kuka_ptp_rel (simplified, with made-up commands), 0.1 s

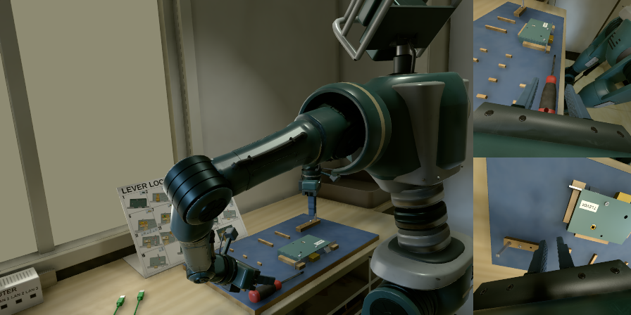R joints 60 38 -80 110 -116 89 42, 394 -124 115, 1 1 -100, -47 88 0, 19. L joints 30 81 -83 104 -25 46 -129, 258 255 77, 0 -87 -49, -100 0 0, 50. Torso joints 486. Base. Camera -350 806 550, 76 -62 -19, -64 -77 -7

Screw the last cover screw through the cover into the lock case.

R: PTP_REL {A1 1.06, A2 0.72, A3 -0.86, A4 -0.95, A5 0.48, A6 -1.03, A7 -10.54}
